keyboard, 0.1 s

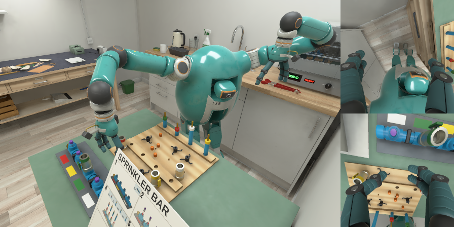R -209 478 494, -1 100 0, -81 -1 58, 43, tips 0 -31 145, 12 30 147, -12 30 147. L 460 304 775, 0 100 0, -94 0 -34, 126, tips 0 75 145, 12 -74 147, -12 -74 147. Base. Camera 635, 1 53 84, 100 -2 0

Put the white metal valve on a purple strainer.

R> d23 f4 w1 q10
